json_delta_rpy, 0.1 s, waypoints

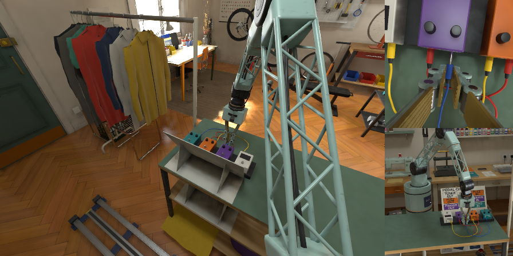R 729 -253 57, -9 11 -99, 75 66 0, 11. Base. Camera 63 185 777, 75 -23 -62, -29 -96 0

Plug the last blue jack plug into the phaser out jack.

{"arm": {"position": {"x": -3.4, "y": 1.8, "z": -0.7}, "rotation": {"roll": 0.0, "pitch": -0.1, "yaw": 0.9}, "grip": 0.00}, "base": {"forward": -0.1, "left": 0.0, "turn_left": 0.0}}
